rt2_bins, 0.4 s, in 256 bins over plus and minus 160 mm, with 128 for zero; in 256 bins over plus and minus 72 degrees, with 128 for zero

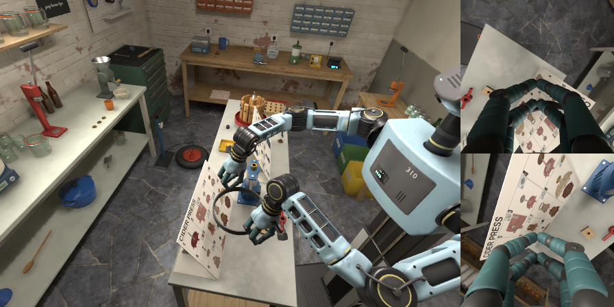R 618 -183 334, 25 6 -97, -94 -25 -25, 0, tips 19 -6 130, 19 7 130, -19 6 130, -19 -7 130. L 556 45 334, 24 8 -97, 93 26 25, 0, tips 19 5 130, 19 -8 130, -19 -7 130, -19 6 130. Base. Camera 723 411 1022, -13 -74 -66, -99 13 6

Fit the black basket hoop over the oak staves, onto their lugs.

0 127 129 128 128 128 128 255 128 128 128 128 128 128 128 128 128 128 128 128 127 129 128 128 128 128 255 128 128 128 128 128 128 128 128 128 128 128 128 111 196 110
